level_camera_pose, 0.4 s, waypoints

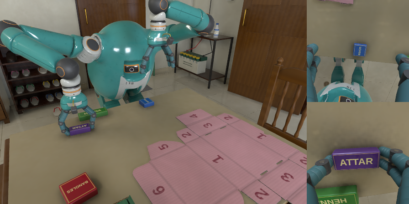R -284 445 645, -1 100 0, -92 -1 -38, 72, tips 0 -47 146, 12 42 147, -12 42 147. L 17 259 816, 0 100 0, -82 0 -58, 126, tips 0 75 145, 12 -74 147, -12 -74 147. Base. Camera 475, 0 46 89, 100 0 0
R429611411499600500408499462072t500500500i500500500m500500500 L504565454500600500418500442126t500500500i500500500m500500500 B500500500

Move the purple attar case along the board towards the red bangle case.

R429609411499600500408499462054t500516499i500488499m500488499
